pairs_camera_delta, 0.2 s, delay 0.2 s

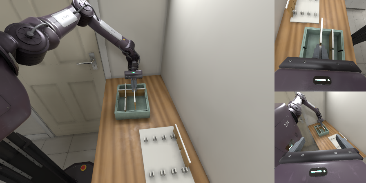R -235 76 104, 29 -28 92, 95 18 -24, 110. L -19 -10 800, 5 100 -4, -100 5 -3, 5. Base. Camera 635, -2 -76 -64

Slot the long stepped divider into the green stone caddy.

R: position x=+0 y=+0 z=+0 | L: position x=+0 y=+6 z=+8 rotation rx=-1.0 ry=+0.1 rz=+0.0 grip=-5
